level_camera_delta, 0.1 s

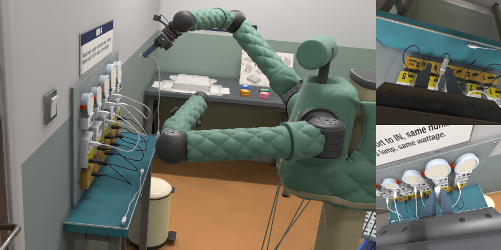R -149 349 1875, -71 71 4, 6 1 100, 12. L -51 682 1870, -71 70 3, -5 -1 -100, 31. Base. Camera 1591, 3 33 94, 100 -8 0

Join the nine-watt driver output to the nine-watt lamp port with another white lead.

R500500500500500500488 L497506500500498500529 B500500500
